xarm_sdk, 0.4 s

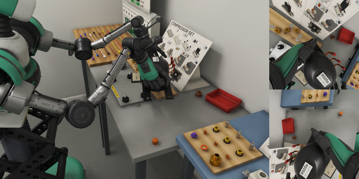R 659 9 983, 56 64 -53, 12 -70 -70, 0, tips 65 96 80, 24 81 104, 5 84 111, -13 80 105, -31 68 91. L 674 111 984, 15 -80 -58, -37 -59 72, 0, tips 64 -95 80, 23 -80 104, 6 -84 110, -12 -79 106, -31 -69 91. Base. Camera 402 -861 1485, 14 83 -55, 99 -16 -1
right.set_servo_cartesian([659.2, 9.2, 983.3, -127.1, -27.9, -21.6])
right.set_gripper_position(0)
right.move_thumb(64.6, 95.5, 79.8)
right.move_index(23.5, 80.8, 104.3)
right.move_middle(5.2, 84.0, 110.7)
right.move_ring(-13.2, 79.7, 105.3)
right.move_little(-31.4, 68.4, 90.9)
left.set_servo_cartesian([673.9, 111.1, 984.1, 128.5, -22.4, -6.4])
left.set_gripper_position(0)
left.move_thumb(64.3, -95.5, 79.8)
left.move_index(23.2, -80.1, 104.4)
left.move_middle(5.8, -84.3, 110.5)
left.move_ring(-12.1, -79.3, 106.4)
left.move_little(-31.3, -68.9, 90.6)
base.move(0.0, 0.0, 0.0)

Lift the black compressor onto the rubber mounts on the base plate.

right.set_servo_cartesian([654.4, 24.5, 1002.1, -124.6, -28.6, -22.5])
right.move_thumb(64.4, 96.2, 79.8)
right.move_middle(4.7, 67.9, 105.7)
right.move_ring(-11.7, 57.5, 98.0)
right.move_little(-31.5, 68.4, 90.8)
left.set_servo_cartesian([666.3, 94.3, 1001.6, 127.1, -23.4, -6.6])
left.move_thumb(64.4, -96.1, 80.0)
left.move_index(23.2, -80.0, 104.3)
left.move_middle(4.8, -66.4, 108.6)
left.move_ring(-10.4, -60.2, 96.5)
base.move(-6.7, -8.1, 1.7)
